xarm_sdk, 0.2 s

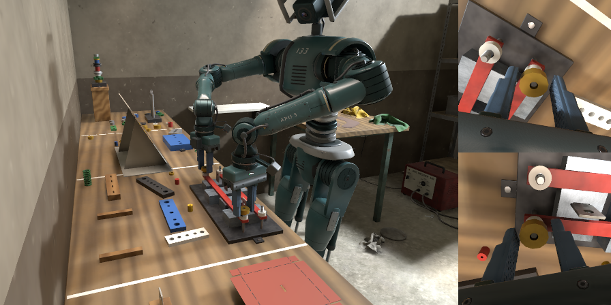R 463 36 931, -1 0 -100, -33 94 1, 37. L 461 372 931, 0 0 -100, 95 31 0, 37. Base. Camera 792 1128 1344, -34 -89 -30, -94 35 1
right.set_servo_cartesian([463.1, 35.9, 930.6, 179.7, -0.3, -160.5])
right.set_gripper_position(287)
left.set_servo_cartesian([460.6, 371.9, 930.8, 180.0, 0.1, 107.8])
left.set_gripper_position(285)
base.move(0.0, 0.0, 0.0)

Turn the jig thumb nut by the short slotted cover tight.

right.set_servo_cartesian([463.1, 35.9, 930.6, 179.7, -0.3, -134.5])
left.set_servo_cartesian([460.7, 372.0, 930.8, 180.5, -0.1, 134.8])
